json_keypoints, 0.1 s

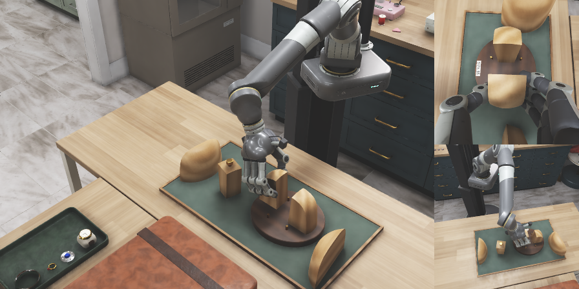R 530 -451 122, 37 19 -91, 47 -88 0, 47, tips 0 -37 176, 30 33 178, 0 33 178, -30 34 178. Base. Camera 1592 -913 1198, -75 21 -62, 29 96 -3
{"arm": {"points": [484.8, -473.9, 231.0, 514.1, -421.2, 122.0, 545.3, -480.3, 122.3], "thumb": [0.0, -36.9, 175.6], "index": [30.3, 32.9, 178.2], "middle": [0.0, 33.3, 178.0], "ring": [-30.3, 33.7, 178.2]}, "base": [0.0, 0.0, 0.000]}

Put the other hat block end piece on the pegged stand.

{"arm": {"points": [483.5, -472.4, 227.0, 516.4, -427.1, 117.7, 540.7, -473.3, 118.3], "thumb": [0.0, -5.5, 164.9], "index": [30.3, 15.1, 173.4], "middle": [0.0, 16.5, 174.0], "ring": [-30.3, 16.9, 174.2]}, "base": [0.1, 0.0, 0.000]}
